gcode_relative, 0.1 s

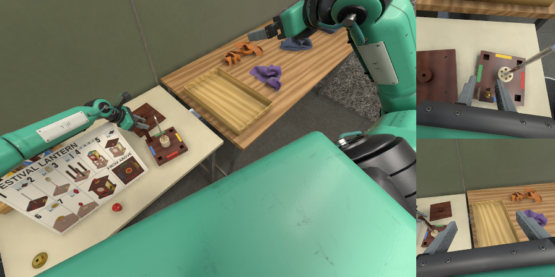R 470 -400 593, 85 0 -53, 14 -97 22, 110. L 684 7 171, 5 -58 -82, -100 -9 0, 35. Base. Camera 117 -34 801, 47 -25 -84, -46 -89 0

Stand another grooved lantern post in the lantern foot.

T2 G91 G1 X-0.5 Y3.9 Z12.4
